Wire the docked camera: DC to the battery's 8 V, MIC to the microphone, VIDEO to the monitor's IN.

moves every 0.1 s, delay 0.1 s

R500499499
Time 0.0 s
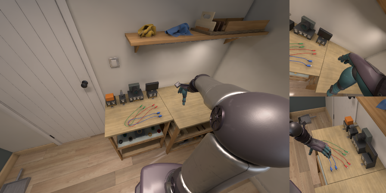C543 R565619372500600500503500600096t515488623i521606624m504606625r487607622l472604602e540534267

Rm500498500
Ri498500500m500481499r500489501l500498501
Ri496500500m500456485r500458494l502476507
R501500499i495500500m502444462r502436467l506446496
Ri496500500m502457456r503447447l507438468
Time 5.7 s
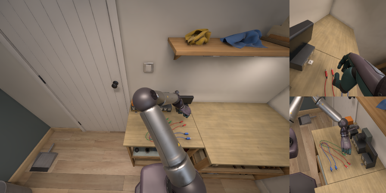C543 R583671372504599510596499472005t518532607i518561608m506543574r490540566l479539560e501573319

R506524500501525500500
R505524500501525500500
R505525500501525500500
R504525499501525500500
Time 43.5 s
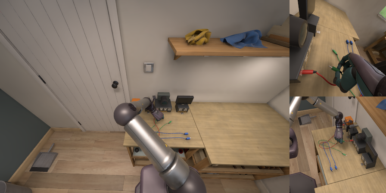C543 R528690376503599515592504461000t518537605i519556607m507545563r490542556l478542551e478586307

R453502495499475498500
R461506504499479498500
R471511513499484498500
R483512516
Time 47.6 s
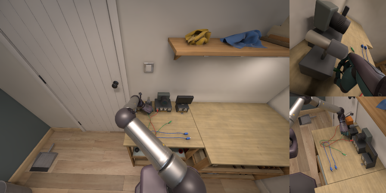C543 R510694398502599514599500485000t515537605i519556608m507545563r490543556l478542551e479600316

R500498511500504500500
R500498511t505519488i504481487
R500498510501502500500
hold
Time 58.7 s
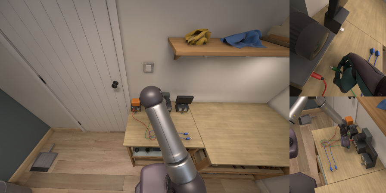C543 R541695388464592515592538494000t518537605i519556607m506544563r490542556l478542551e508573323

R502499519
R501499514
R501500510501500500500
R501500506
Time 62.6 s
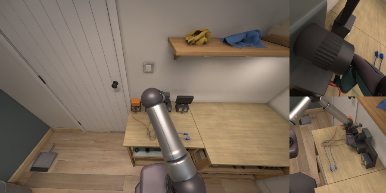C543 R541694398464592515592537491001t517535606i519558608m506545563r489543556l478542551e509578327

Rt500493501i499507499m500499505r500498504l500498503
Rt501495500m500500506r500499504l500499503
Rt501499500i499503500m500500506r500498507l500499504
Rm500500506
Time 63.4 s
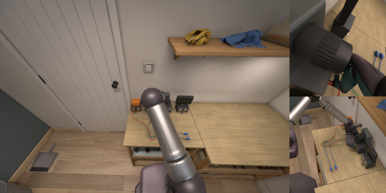C543 R541693397464592515592537491010t518529606i518565608m506543573r490541564l478539558e509577326

R508477486497515494500r500500502
R509477483497520492500t499496500i499503500
R513479482496522491500
R513481481496522490500i499502500
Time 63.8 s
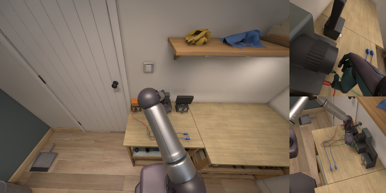C543 R544686393473595518592531474015t517526606i517567608m506544574r490541566l479539559e503576322

R512485484497519492500
R510488487498514494500i500501500
R507493492499508496500
R504496495499504498500
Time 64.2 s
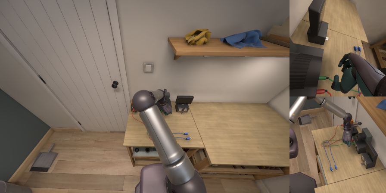C543 R548681388486597519587522455017t517525607i517569608m506544574r490541566l479539559e500577321

hold
hold
hold
hold
Rt501497504i500504506m500500505
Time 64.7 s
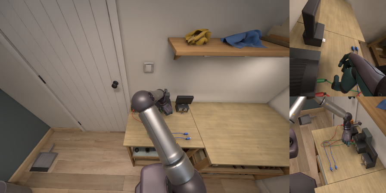C543 R549681387487597519586520453017t517525607i517569608m506544574r490541566l479539559e499577321

Rt501488513i500515515m499504523
Rt502475517i503528516m499527543
Rt500468512i506530510m500552545
Rt498476505i505518503m501556529
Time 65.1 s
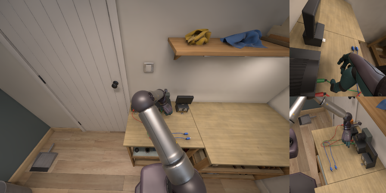C543 R549681387487597519586520453064t518502624i519597625m505565616r490541566l479539559e499577321

Rt497487500i504508499m501537508
Rt498495499i502503499m501519500
hold
hold
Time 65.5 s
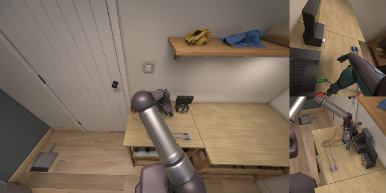C543 R549681387487597519586520453096t516488623i523604625m506606625r490541566l479539559e499577321

R505500494500503499500t499512501i501490500m500488500
R510500488499506497500t499511502i500488501m500488500
R517500479498512495500t500514501i500488500m500489500
R522499474497517492500t500511500i500490500m500489500
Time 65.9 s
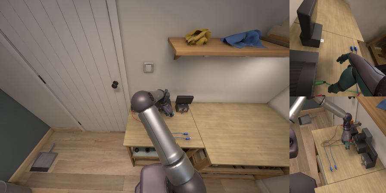C543 R551681385491598518584518448080t515499625i524593626m506595626r490541566l479539559e498578320

R525499470497521491500t500509500i500489500m500488500
R526499468496522490500t500510500i500489500m500488500
R526499468496523490500t500510500i500489500m500488500
R526499468496523490500t500509500i500488500m500488500
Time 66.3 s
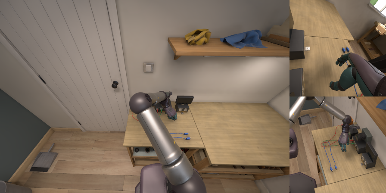C543 R560681375505599515570507429054t515512625i524580626m506581626r490541566l479539559e496581321

R527500468496523490500t500509500i500488500m500488500
R527500468496523490500t500509500i500494500m500494500
R527500468496523490500t500510500i500495500m500494500
R527500469496523489500t501508498i500494499m500494498r500500499
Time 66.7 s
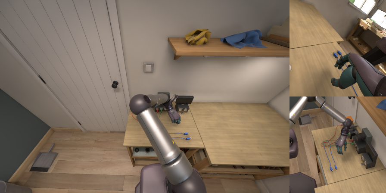C543 R569681364520598507550497413032t515522625i524569626m506570626r490541566l479539559e496586324

R527500469496523489500t500504500i500498500m500497500r500499500
R527501469497523490500t500501500
R527503469497523490500
R526508470496523490500i500501500
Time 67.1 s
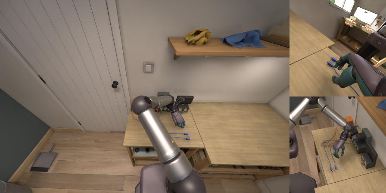C543 R578681354532595497524489404026t515526625i524567626m506567626r490540566l479539559e498592328

R523517475496522490500r500501500
R518524480496520491500
R512525487497515493500
R506520493499510496500
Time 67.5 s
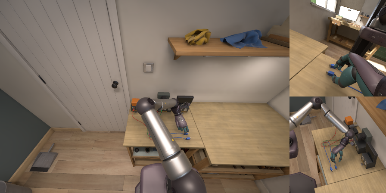C543 R584688347539591485500483401026t515526625i524567626m506567626r490540566l479539559e503602334

R502512497500505498500
hold
hold
R501500499
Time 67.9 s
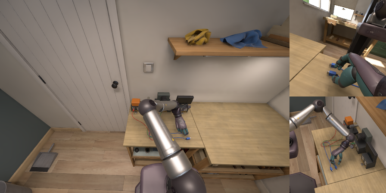C543 R585691346540590483496483402026t515526625i524567626m506567626r490540566l479539559e504604335

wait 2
R501501498
R501504497
R501509496
R501513495
R501514495
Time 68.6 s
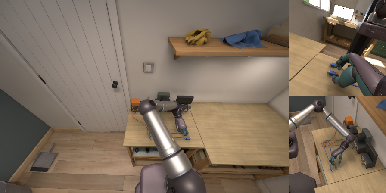C543 R585693345540590483496483402026t515526625i524567626m506567626r490540566l479539559e505606335

R501513496
R501509497500501500500
R501506498
hold
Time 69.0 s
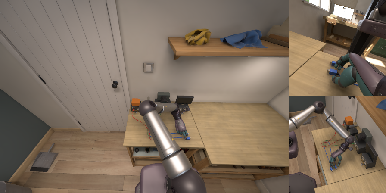C543 R585697344540590482495483402026t515526625i524567626m506567626r490540566l479539559e505608336

R501501499500500500500
hold
Rt500506500i500495500m500494500
hold
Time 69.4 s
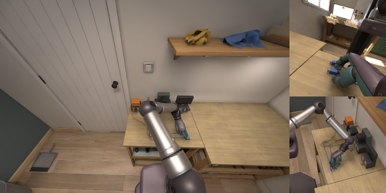C543 R585697344540590482495483402024t515527625i524567626m506566626r490540566l479539559e505608336

Rt500506500i500494500m500494500
Rt500505500i500494500m500494500
Rt500505500i500494500m500494500
Rt500505500i500494500m500494500
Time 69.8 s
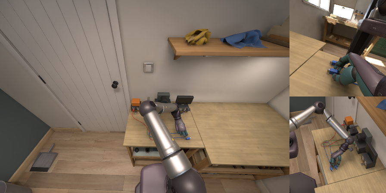C543 R585697344540590482495483402010t515534625i524559626m506558626r490540566l479539559e505608336

Rt500501500m500498500
Rt500507498i499496499m500496498r500500499
Rt501514495i499494497m499494496r500500497l500500498
Rt502519492i498492496m499492495l501500497
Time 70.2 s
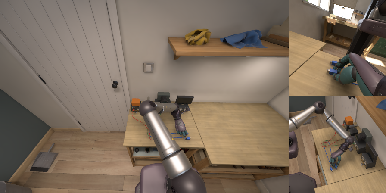C543 R585697344541590482495483402007t515535625i524557626m506556626r490540565l479539559e505608336

Rt502518493r500500497
Rt502518494i498491497m500491496r500500497l501501498
R500500499t501513496i499493498m500493498l501500498
Rr500500497l500500498
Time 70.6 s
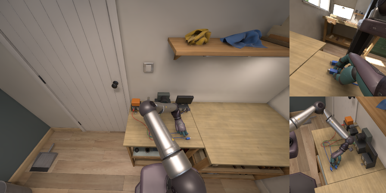C543 R585697344540590482495483402006t515536624i524557626m506556625r490540562l479540555e505608336

Rl500500498
R501500499r500501497l500500498
hold
Rr500501497l500501498
hold
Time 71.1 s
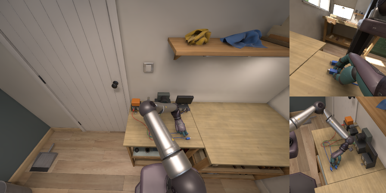C543 R585697344540590482495483402006t516535624i524557626m506556626r490541558l479540553e505608336

hold
R501498499r500501499l500501499
R501495499500499501500
R501488499503497503500
R500481499505494506500r499501499
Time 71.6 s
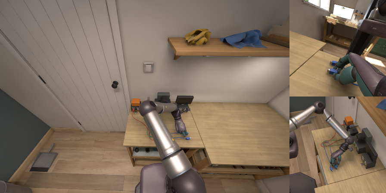C543 R585696344540590483496483402006t515535624i524557626m506556626r490542556l478542551e505607336

R499477500509491509500
R499477501511489512500
R498479504513487514500
R496482507514487515500
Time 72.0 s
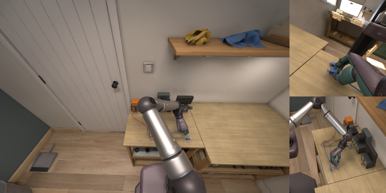C543 R584689345530595497509495401006t515535624i524557626m506556626r489543556l478542551e504593332

R494486509514487515500
R493489511514487515500
R493492512514486515500
R493495514514486515500
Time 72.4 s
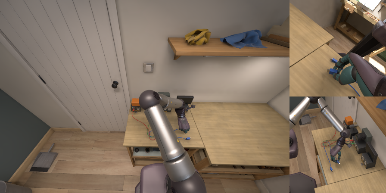C543 R581685350512598516523513403006t515535624i524557626m506556626r489543556l478542551e508579327

R492498514514486515500
R492500514514487515500
R492501514514487515500
R492501514514487515500
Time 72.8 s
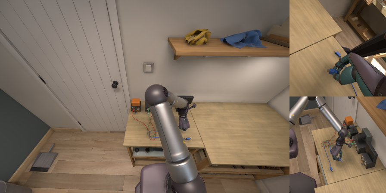C543 R577685355492595531533532411006t515535624i524557626m506556626r489543556l478542551e516570323

R492501515514486515500
R492502515514486515500
R492502515514486515500
R492502515514486515500t501514495
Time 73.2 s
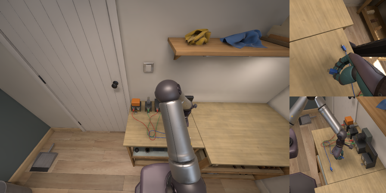C543 R574686361471586543539551424006t515535624i524557626m506556626r489543556l478542551e527563321

R492502515514487515500
R492502515514487515500t501515495i498492497m500493496e539495498
R492502515514487515500t501516495m500492496e540499500
R492502516514486515500i498491497e540502501
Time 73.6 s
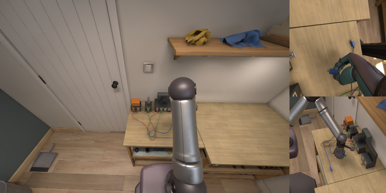C543 R570686366450572549539569439006t515535624i524557625m507556626r489543556l478542551e540561321

R493503517514486515500t501517494m499492496e542505502
R493504517514486515500t501518494e542510503
R493504517514486515500m499491496e541513504
R494504518515487516500i498491497e541517505
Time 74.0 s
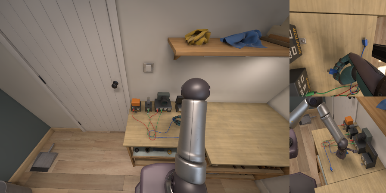C543 R567687372432554549535583456006t515536625i524557626m507556625r489543556l478542551e553563321

R495505519515487516500
R496506519515487515500
R497507520514487515500t501519493i498490496
R498508520513488514500
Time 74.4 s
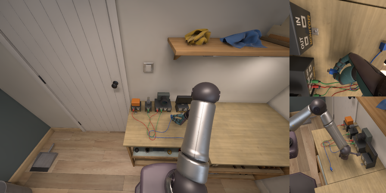C543 R564688379417533545524594475006t515536625i524557626m507556626r489543556l478542551e565570324

R499507518510491511500
R499506513507494507500
R500503507
R499501503
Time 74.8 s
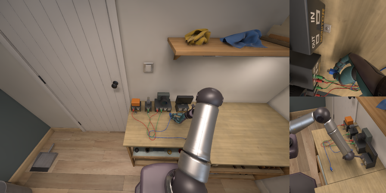C543 R564690384411520540516598486006t515536625i523557626m507556626r489543556l478542551e572578326

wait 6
R499499499
hold
hold
R500501503
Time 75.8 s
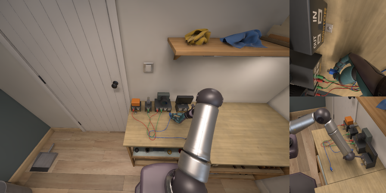C543 R563690384411520540516598486006t515536625i523557626m507556626r489543556l478542551e573578326

R500502507499499501500
R500504514498499502500
R501505519
R501505520498500502500
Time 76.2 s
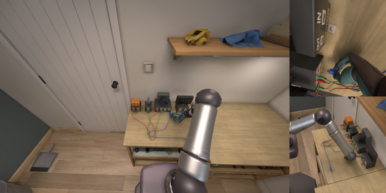C543 R564691388410520539515598485006t515536625i523557626m507556626r489543556l478542551e573582328

R501503519
R500501514
R500499510
R500499506
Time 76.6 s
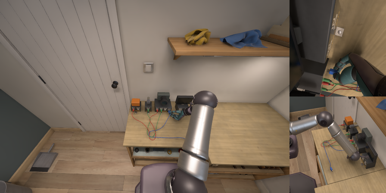C543 R564692393410519538514598484006t515536625i523557626m507556626r489543556l478542551e572585330

R500499504
R500499504
R500498505499500500500
R499498506
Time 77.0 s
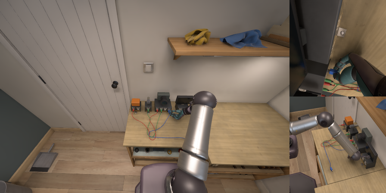C543 R564692395410519538514598483006t514536624i523556625m507556626r489543556l478542551e572586330

R499497507
hold
hold
hold
